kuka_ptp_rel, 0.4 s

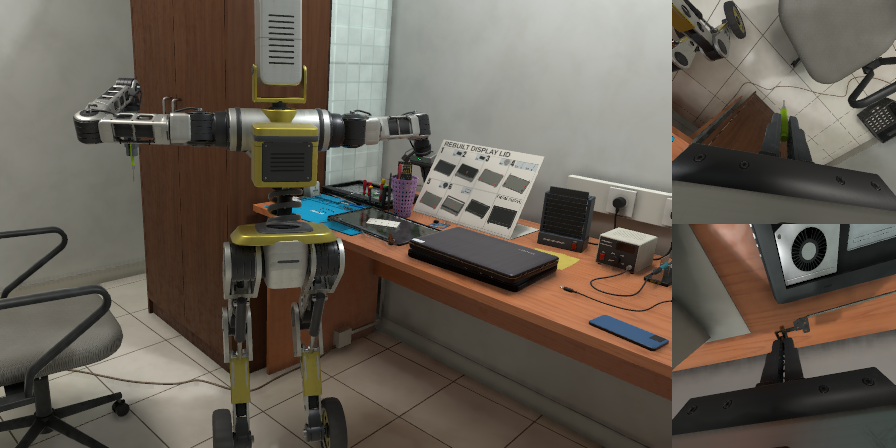R joints 91 67 -108 47 -92 64 -135, 473 -670 839, 15 -30 -94, 88 48 -1, 4. L joints 74 84 -56 104 -87 108 -6, 360 441 974, -1 0 -100, 45 89 -1, 10. Torso joints 340. Base. Camera -1618 247 1320, 93 -24 -29, -24 -97 4

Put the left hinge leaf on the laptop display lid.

R: PTP_REL {A1 0.27, A2 0.13, A3 0.07, A4 0.23, A5 -0.21, A6 0.28, A7 0.07}
R: GRIP(0.9)
L: GRIP(0.2)
